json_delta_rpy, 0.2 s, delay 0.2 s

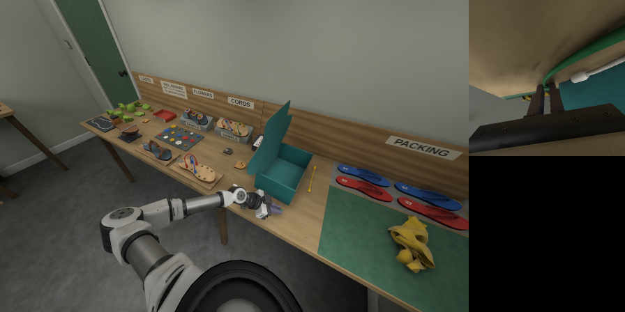R 617 -168 15, 7 -83 -55, 100 8 0, 12. Base. Camera 253 5 663, 74 5 -67, 6 -100 0

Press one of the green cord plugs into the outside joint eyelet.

{"arm": {"position": {"x": -12.9, "y": 11.0, "z": 23.5}, "grip": 0.00}}
